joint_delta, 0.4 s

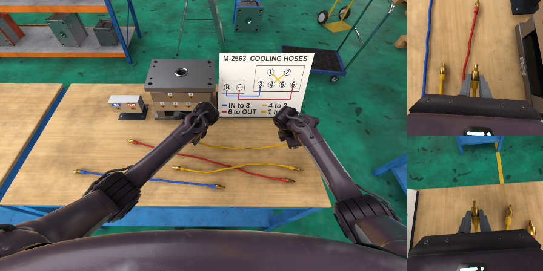R joints 23 26 -21 69 -26 -88 124, 544 -397 879, 1 -51 -86, -100 -2 0, 17. L joints 33 0 -44 62 -2 -99 119, 549 73 902, 8 42 -90, 98 -18 0, 17. Torso joints 869. Base. Head 0 56. Camera 128 -3 1568, 55 0 -83, 0 -100 0

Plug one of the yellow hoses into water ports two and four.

R470474546645446412432483 L467569535662394506342483 B500500500
